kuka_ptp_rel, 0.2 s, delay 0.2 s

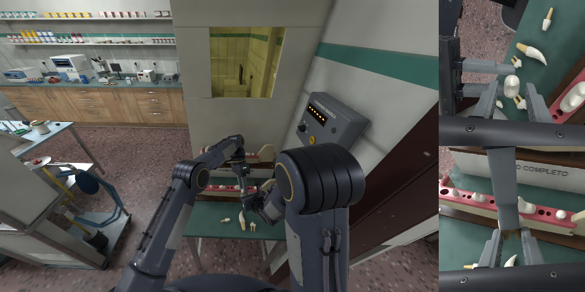R joints -47 40 -48 136 -25 -33 20, 464 -123 167, 71 22 -67, 31 -95 1, 25. L joints -27 77 -1 35 11 102 141, 492 -113 191, -56 -19 -81, 76 28 -59, 36. Torso joints 563. Base. Camera 60 0 789, 78 1 -62, 1 -100 0

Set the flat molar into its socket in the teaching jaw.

R: GRIP(21.2)
L: PTP_REL {A1 0.01, A2 -0.03, A3 0.01, A4 0.24, A5 -0.01, A6 -0.09, A7 -0.07}
L: GRIP(17.1)
